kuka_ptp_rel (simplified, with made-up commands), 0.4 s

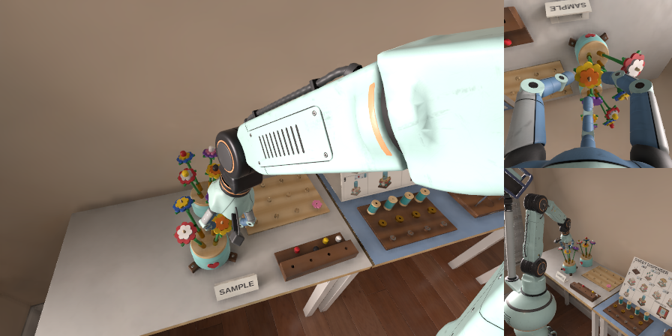R joints -21 -2 126 5 34 -36, 361 165 1054, 20 18 -96, 57 78 26, 47, tips 0 -32 146, 27 16 146, -27 15 147. Torso joints 281. Base. Head -16 46. Camera 50 188 1533, 67 -19 -72, -28 -96 0

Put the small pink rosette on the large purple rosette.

PTP_REL {A1 12.35, A2 1.86, A3 -1.03, A4 5.29, A5 2.42, A6 -16.50}
GRIP(48.4)
